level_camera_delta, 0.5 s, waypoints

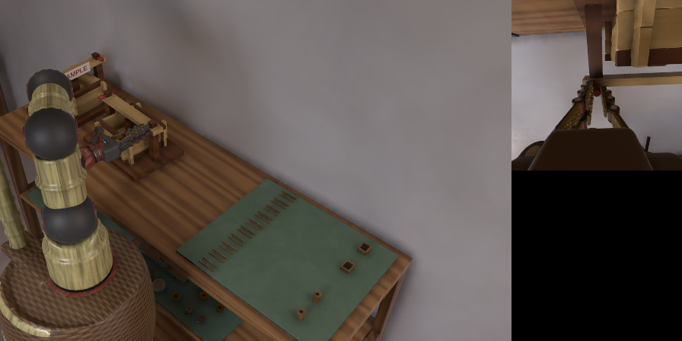R -331 1182 1537, 69 2 72, -72 0 69, 15. Base. Camera 2161, 3 66 75, 100 -5 0

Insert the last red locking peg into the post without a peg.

R501500498500500500494 B500500500
